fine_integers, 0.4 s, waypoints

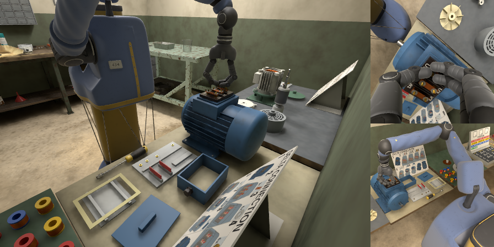R 646 221 265, 0 -1 -100, 74 67 -1, 0, tips 0 -12 159, 15 5 158, -15 12 160. Camera 1154 -418 534, -65 57 -51, 65 76 2
64554,22103,26481,-12793,-28668,102,0,0,-1198,15908,1517,491,15791,-1517,1185,16032

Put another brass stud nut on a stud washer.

64317,21654,26801,-4260,-31091,95,799,0,-1654,15906,1517,1231,15837,-1517,1590,16026
